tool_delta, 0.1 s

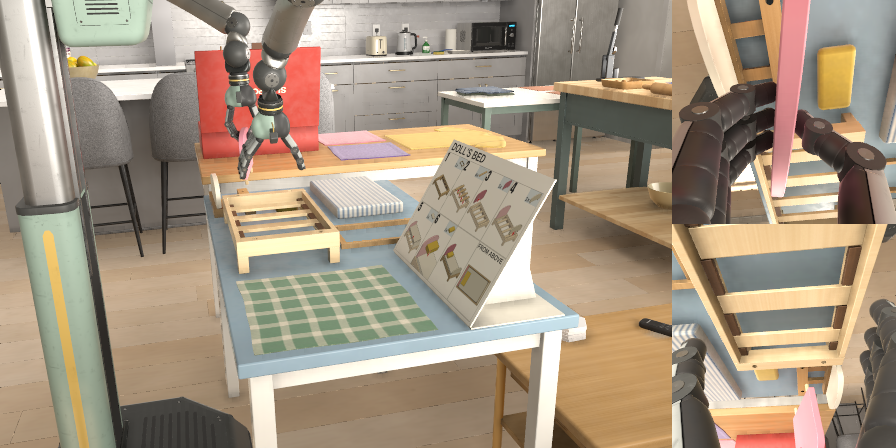R -169 337 1531, -6 97 25, -97 0 -24, 126, tips 0 -75 145, 23 74 147, 0 74 147, -23 74 147. L -282 312 1863, 2 100 1, 100 -2 5, 8, tips 0 14 144, 23 -12 146, 0 -12 147, -23 -12 146. Base. Camera 534, -1 31 95, 100 3 0

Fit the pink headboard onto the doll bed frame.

R500500500i500500500m500500500r500500500 L482509490500500519492t500476487i500513494m500516494r500512495 B500500500
